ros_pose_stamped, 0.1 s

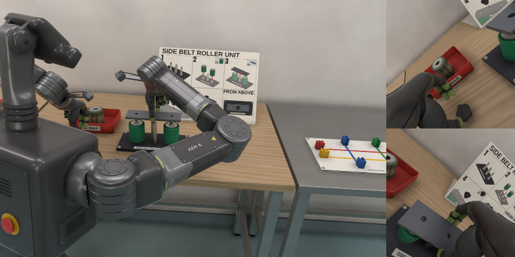R 521 -35 124, 1 0 -100, 92 39 1, 51, tips 15 14 125, 24 80 126, 6 80 126, -10 43 56, -22 42 51. L 386 183 72, 1 0 -100, -95 -32 0, 41, tips 15 -19 124, 24 -75 125, 6 -75 125, -10 -40 66, -22 -39 60. Base. Camera -345 -558 643, 80 34 -49, 42 -91 5
right_pose: {position: {x: 0.5210, y: -0.0351, z: 0.1239}, orientation: {x: 0.552, y: 0.834, z: 0.000, w: 0.005}}
right_gripper: {position: 0.0511}
right_thumb: {thumb_x: 0.0152, thumb_y: 0.0138, thumb_z: 0.1246}
right_index: {index_x: 0.0236, index_y: 0.0798, index_z: 0.1256}
right_middle: {middle_x: 0.0064, middle_y: 0.0799, middle_z: 0.1258}
right_ring: {ring_x: -0.0100, ring_y: 0.0432, ring_z: 0.0556}
right_little: {little_x: -0.0218, little_y: 0.0415, little_z: 0.0507}
left_pose: {position: {x: 0.3861, y: 0.1827, z: 0.0719}, orientation: {x: -0.812, y: 0.583, z: -0.003, w: 0.001}}
left_gripper: {position: 0.0413}
left_thumb: {thumb_x: 0.0149, thumb_y: -0.0189, thumb_z: 0.1241}
left_index: {index_x: 0.0238, index_y: -0.0752, index_z: 0.1252}
left_middle: {middle_x: 0.0064, middle_y: -0.0752, middle_z: 0.1250}
left_ring: {ring_x: -0.0098, ring_y: -0.0403, ring_z: 0.0660}
left_little: {little_x: -0.0216, little_y: -0.0386, little_z: 0.0596}
base: {forward: 0.0000, left: 0.0000, turn_left: 0.000}

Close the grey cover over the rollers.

right_pose: {position: {x: 0.5200, y: -0.0344, z: 0.1218}, orientation: {x: 0.553, y: 0.833, z: 0.000, w: 0.005}}
right_gripper: {position: 0.0366}
right_thumb: {thumb_x: 0.0159, thumb_y: 0.0308, thumb_z: 0.1225}
right_index: {index_x: 0.0228, index_y: 0.0711, index_z: 0.1247}
right_middle: {middle_x: 0.0069, middle_y: 0.0721, middle_z: 0.1244}
right_ring: {ring_x: -0.0103, ring_y: 0.0426, ring_z: 0.0556}
right_little: {little_x: -0.0214, little_y: 0.0415, little_z: 0.0507}
left_pose: {position: {x: 0.3860, y: 0.1829, z: 0.0719}, orientation: {x: -0.812, y: 0.583, z: -0.003, w: 0.001}}
left_gripper: {position: 0.0416}
left_thumb: {thumb_x: 0.0151, thumb_y: -0.0186, thumb_z: 0.1241}
left_index: {index_x: 0.0238, index_y: -0.0754, index_z: 0.1252}
left_middle: {middle_x: 0.0065, middle_y: -0.0756, middle_z: 0.1250}
left_ring: {ring_x: -0.0100, ring_y: -0.0401, ring_z: 0.0658}
left_little: {little_x: -0.0209, little_y: -0.0389, little_z: 0.0596}
